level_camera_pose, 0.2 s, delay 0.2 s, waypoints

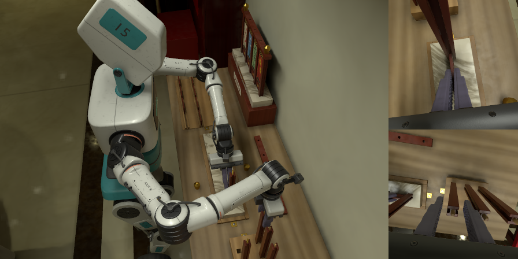R 177 1020 482, 0 100 0, 15 0 -99, 43. L 76 1189 687, 6 90 -43, -99 0 -15, 5. Base. Camera 2029, -4 76 65, 100 6 0
R544755371500600500515500401043 L519797422506590457401500485005 B500500500

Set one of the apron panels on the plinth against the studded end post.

R544757371500600500515500401043 L519798421507590457401500486000
